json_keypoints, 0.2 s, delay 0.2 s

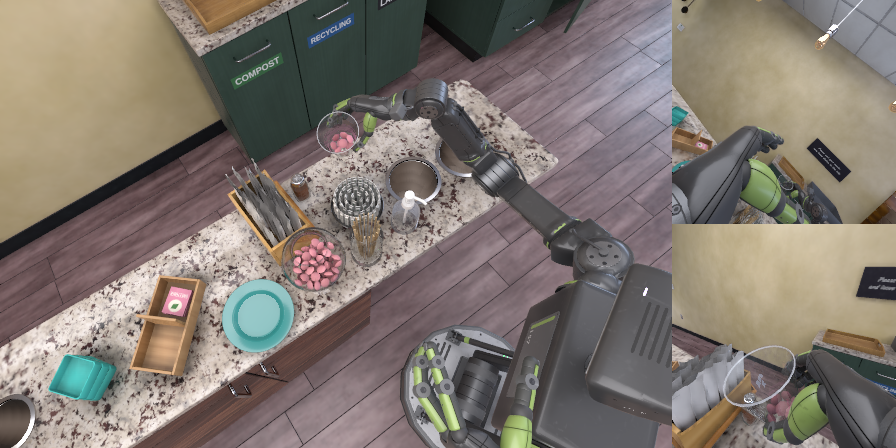R 649 -279 253, 36 50 -79, 93 -28 25, 67, tips 15 6 125, 20 91 125, 4 86 125, -12 84 122, -27 86 109. L 251 121 547, 37 -93 -2, -92 -36 -17, 96, tips 15 12 123, 21 -106 124, 4 -106 125, -13 -107 122, -28 -104 102. Camera 346 217 1019, 25 -33 -91, -88 -47 -7
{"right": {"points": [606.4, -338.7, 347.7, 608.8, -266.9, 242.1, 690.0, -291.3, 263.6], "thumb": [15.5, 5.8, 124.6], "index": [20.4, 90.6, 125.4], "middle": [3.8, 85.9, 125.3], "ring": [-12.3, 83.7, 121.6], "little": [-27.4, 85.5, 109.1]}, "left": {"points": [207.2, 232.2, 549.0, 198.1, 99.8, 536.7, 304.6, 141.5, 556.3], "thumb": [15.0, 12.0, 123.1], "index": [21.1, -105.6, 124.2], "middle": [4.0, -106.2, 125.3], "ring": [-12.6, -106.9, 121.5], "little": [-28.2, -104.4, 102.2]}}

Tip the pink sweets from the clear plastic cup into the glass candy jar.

{"right": {"points": [599.5, -254.1, 383.9, 618.2, -213.0, 266.9, 683.7, -221.4, 297.0], "thumb": [14.5, 15.8, 124.6], "index": [20.2, 83.8, 125.7], "middle": [4.1, 82.3, 124.5], "ring": [-12.3, 83.8, 121.6], "little": [-27.5, 85.1, 108.8]}, "left": {"points": [207.2, 232.6, 548.9, 198.1, 100.2, 536.7, 304.6, 141.9, 556.4]}}
